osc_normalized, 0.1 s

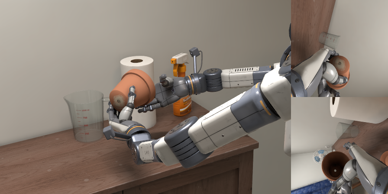R 523 -256 1019, 51 81 29, 77 -28 -57, 96, tips 15 -36 106, 21 129 107, 4 131 108, -13 130 104, -31 125 83. L 554 -179 1020, 17 -76 62, -77 29 56, 72, tips 15 -4 124, 21 -89 126, 4 -94 125, -13 -93 121, -27 -86 110. Camera 58 988 1534, 32 -87 -38, -94 -32 -5

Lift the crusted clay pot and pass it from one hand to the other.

[0.025, 0.045, 0.014, 0.000, 0.000, 0.000, -1.00, 0.000, 0.000, 0.000, 0.000, 0.000, 0.000, 0.000, 0.000, 0.000, 0.000, 0.000, 0.000, 0.000, 0.000, 0.000, 0.000, 0.000, 0.000, 0.000, 0.000, 0.000, -0.20, 0.000, 0.000, 0.000, 0.000, 0.000, 0.000, 0.000, 0.000, 0.000, 0.000, 0.000, 0.000, 0.000, 0.000, 0.000]
